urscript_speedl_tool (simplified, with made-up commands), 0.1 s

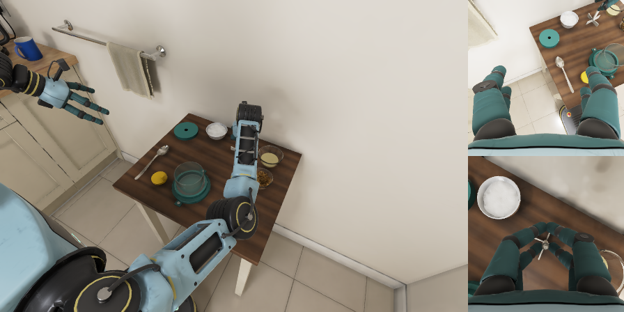R 52 589 629, -2 85 53, 100 0 5, 0, tips 19 -5 131, 19 7 131, -19 11 131, -19 -13 131. L -421 416 563, 51 73 45, 63 3 -78, 112, tips 19 66 131, 19 -66 131, -19 -66 131, -19 66 131. Base. Camera 679, 3 75 66, 100 -3 0

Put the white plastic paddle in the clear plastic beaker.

right: speedl(in_tool([0.014, -0.006, -0.038, 0.00, 0.00, 0.00]), a=5)
right: rq_move(255)
right: set_thumb([0.000, 0.000, 0.000])
right: set_index([0.000, 0.000, 0.000])
right: set_middle([0.000, 0.000, 0.000])
right: set_ring([0.000, 0.000, 0.000])
left: speedl(in_tool([0.000, 0.000, 0.000, 0.00, 0.00, 0.00]), a=5)
left: rq_move(0)
left: set_thumb([0.000, 0.000, 0.000])
left: set_index([0.000, 0.000, 0.000])
left: set_middle([0.000, 0.000, 0.000])
left: set_ring([0.000, 0.000, 0.000])
set_base([0.000, 0.000, 0.00])
